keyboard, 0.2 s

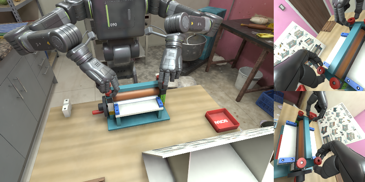R -115 369 438, -1 100 0, 93 1 -36, 23, tips 15 30 124, 24 68 126, 6 67 125, -9 40 58, -21 39 53. L 103 369 486, 1 100 1, 26 -1 97, 23, tips 15 -29 124, 24 -67 125, 6 -66 125, -10 -41 57, -22 -40 52. Base. Camera 1429, -1 64 76, 100 1 0

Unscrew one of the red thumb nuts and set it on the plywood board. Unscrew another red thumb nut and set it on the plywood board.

R> e20 index 0 -2 0 middle 0 1 0 L> d1 r1 e20
